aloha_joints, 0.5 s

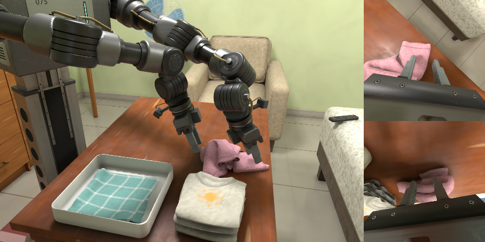R joints 83 -13 -107 66 -58 -17 138, 564 130 57, 32 19 -93, -51 86 0, 39. L joints 72 -3 -52 18 -60 -63 -41, 725 193 55, 23 33 -91, 83 -56 0, 40. Torso joints 715. Camera 1018 -484 510, -58 69 -44, 77 64 0
[1.253, -0.046, -0.899, 0.310, -1.054, -1.091, -0.708, 0.37, 1.447, -0.234, -1.869, 1.153, -1.021, -0.288, 2.404, 0.35, 0.715]

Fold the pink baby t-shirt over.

[1.240, -0.058, -0.888, 0.237, -0.914, -1.065, -0.851, 0.37, 1.411, -0.259, -1.893, 1.070, -0.978, -0.283, 2.352, 0.35, 0.715]
